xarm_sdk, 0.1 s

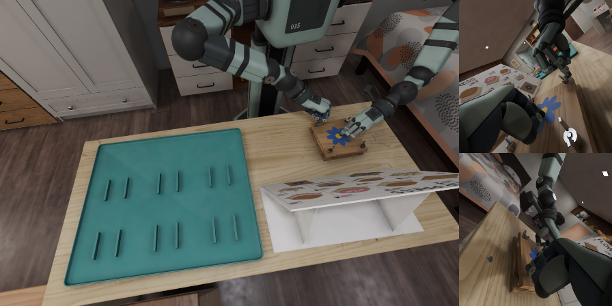R 411 -31 55, 17 24 -96, 55 78 29, 0, tips 17 36 68, 15 37 103, 5 36 62, -8 34 55. L 484 24 42, 2 -47 -88, -36 82 -44, 0, tips 18 -37 68, 15 -38 104, 5 -37 63, -9 -34 56. Base. Camera 797 -431 619, -51 10 -85, 25 97 -4
right.set_servo_cartesian([411.4, -30.6, 55.1, 162.9, 0.1, 144.6])
right.set_gripper_position(0)
right.move_thumb(17.4, 36.5, 67.6)
right.move_index(15.1, 36.6, 103.3)
right.move_middle(4.9, 36.4, 62.2)
right.move_ring(-8.4, 33.7, 55.4)
left.set_servo_cartesian([484.0, 23.5, 41.9, -153.5, -8.7, -160.3])
left.set_gripper_position(0)
left.move_thumb(18.1, -36.7, 67.7)
left.move_index(14.7, -38.2, 103.9)
left.move_middle(5.2, -36.7, 62.6)
left.move_ring(-8.5, -33.6, 55.6)
base.move(0.0, 0.0, 0.0)

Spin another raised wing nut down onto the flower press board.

right.set_servo_cartesian([423.4, -24.8, 54.5, 163.0, 0.2, 144.3])
right.move_thumb(17.7, 37.0, 67.7)
right.move_index(14.2, 42.1, 104.9)
right.move_middle(4.9, 36.4, 62.1)
right.move_ring(-8.5, 33.7, 55.3)
left.set_servo_cartesian([483.3, 25.5, 26.9, -154.8, -9.1, -159.9])
left.move_thumb(18.1, -37.8, 67.9)
left.move_index(12.7, -40.1, 103.9)
left.move_middle(5.1, -36.4, 62.6)
left.move_ring(-8.5, -33.6, 55.5)
